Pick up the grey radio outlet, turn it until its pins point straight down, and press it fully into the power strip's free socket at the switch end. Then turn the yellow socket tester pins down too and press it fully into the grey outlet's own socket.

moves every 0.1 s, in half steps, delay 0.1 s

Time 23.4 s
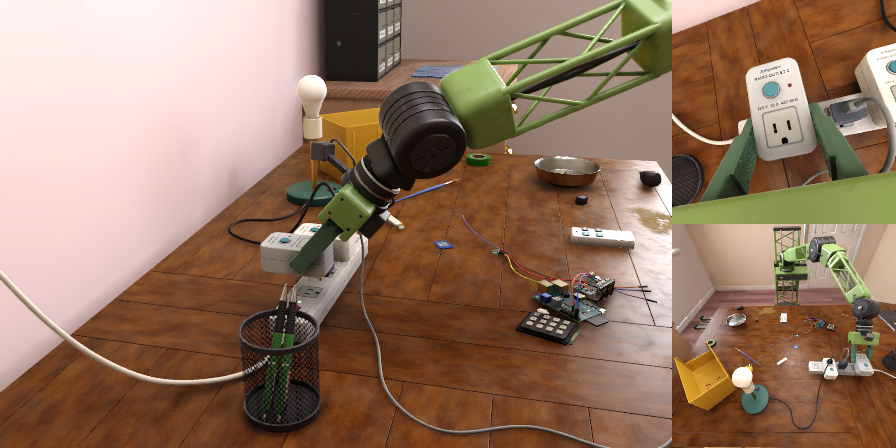C521 R484595454439576521532500595053e633513445

R497518506
R500514502
hold
hold
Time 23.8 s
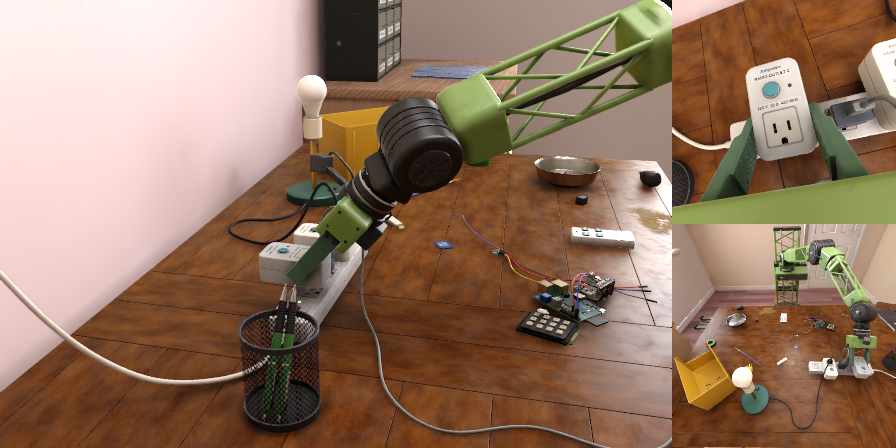C521 R483598455439576521532500595053e633515446

hold
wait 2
R498500502
R498502502
R498508500
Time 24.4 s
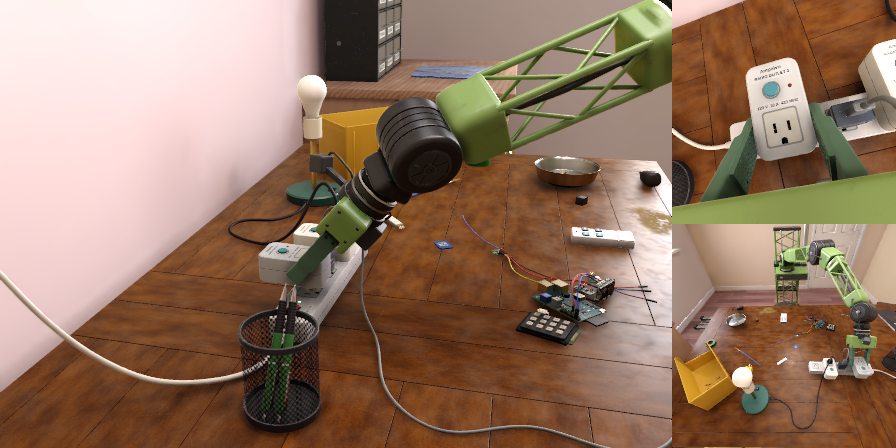C521 R483599455439576521532500595053e632516446

R500508500
R500510500
R500512500
R500508500
